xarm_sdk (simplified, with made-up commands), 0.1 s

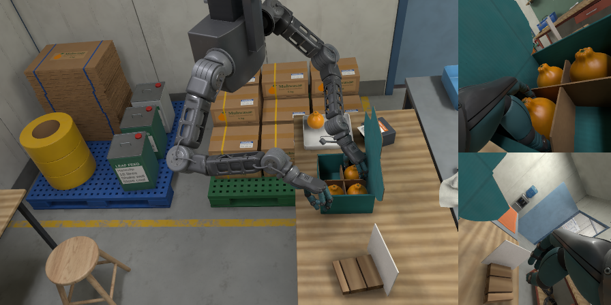R 557 -435 1128, 37 -20 -91, 92 18 34, 14, tips 15 32 124, 24 61 126, 7 61 125, -10 40 66. L 557 -53 902, 17 -8 -98, -88 43 -19, 71, tips 15 0 125, 24 -87 126, 6 -86 125, -10 -43 56. Base. Camera 860 -1213 2227, -46 55 -69, 85 51 -15
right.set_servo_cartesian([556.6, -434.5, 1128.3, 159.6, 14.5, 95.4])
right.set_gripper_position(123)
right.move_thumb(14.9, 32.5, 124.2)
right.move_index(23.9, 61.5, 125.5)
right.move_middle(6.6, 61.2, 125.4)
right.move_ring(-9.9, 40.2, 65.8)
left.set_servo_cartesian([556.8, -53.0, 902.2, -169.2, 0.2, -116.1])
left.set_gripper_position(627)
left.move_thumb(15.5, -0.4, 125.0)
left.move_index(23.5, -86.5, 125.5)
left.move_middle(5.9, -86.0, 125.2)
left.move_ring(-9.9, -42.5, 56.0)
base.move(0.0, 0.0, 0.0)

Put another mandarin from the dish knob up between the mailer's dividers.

right.set_servo_cartesian([556.9, -434.0, 1128.2, 159.6, 14.4, 95.4])
right.set_gripper_position(124)
right.move_thumb(15.0, 32.2, 124.3)
right.move_index(23.9, 61.8, 125.5)
right.move_middle(6.7, 61.3, 125.5)
right.move_ring(-9.9, 40.1, 65.3)
left.set_servo_cartesian([556.8, -53.0, 902.2, -169.2, 0.1, -116.0])
left.set_gripper_position(499)
left.move_thumb(15.5, -12.4, 126.0)
left.move_index(23.5, -80.5, 125.5)
left.move_middle(6.0, -80.0, 125.2)
left.move_ring(-9.9, -42.2, 56.5)
base.move(-0.1, 0.0, 0.0)
